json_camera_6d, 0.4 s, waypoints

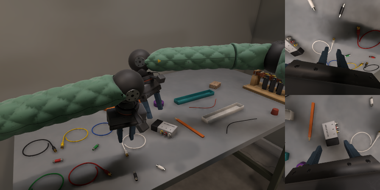R 50 65 789, 28 93 24, -56 37 -74, 72. L -55 138 644, -8 77 63, -94 15 -30, 27. Camera 1305, 0 -90 -44
{"right": {"position": [0.050, 0.065, 0.789], "rotation": [0.775, -0.073, -0.627, -0.564, 0.367, -0.740], "gripper": 0.072}, "left": {"position": [-0.055, 0.138, 0.644], "rotation": [0.331, 0.614, -0.717, -0.941, 0.152, -0.304], "gripper": 0.027}}

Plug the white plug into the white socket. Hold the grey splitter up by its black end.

{"right": {"position": [0.052, 0.089, 0.802], "rotation": [0.774, -0.081, -0.628, -0.564, 0.362, -0.742], "gripper": 0.072}, "left": {"position": [-0.056, 0.164, 0.661], "rotation": [0.339, 0.613, -0.714, -0.938, 0.156, -0.311], "gripper": 0.027}}
